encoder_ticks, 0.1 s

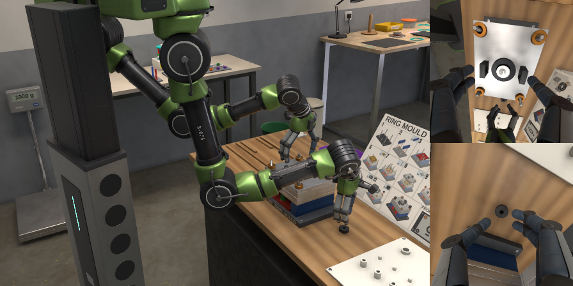R joints 41 3 106 32 -84 129, 452 -463 883, 0 0 -100, -97 -25 0, 36, tips 0 -27 145, 12 26 146, -12 26 147. L joints -53 37 76 -22 -87 -145, 486 -254 1002, -9 4 -99, 97 -23 -10, 92, tips 0 55 146, 12 -54 147, -12 -54 147. Torso joints 661. Base. Camera -516 -1027 1611, 59 70 -41, 75 -66 -5
2509,2088,3252,2411,1089,3516,36,0,-27,145,12,26,146,-12,26,147,1450,2474,2918,1803,1062,394,92,0,55,146,12,-54,147,-12,-54,147,661,0,0,2048

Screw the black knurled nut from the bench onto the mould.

2509,2087,3253,2410,1088,3517,36,0,-27,145,12,26,146,-12,27,147,1467,2432,3020,1749,977,446,72,0,43,146,12,-42,147,-12,-42,147,661,0,0,2048
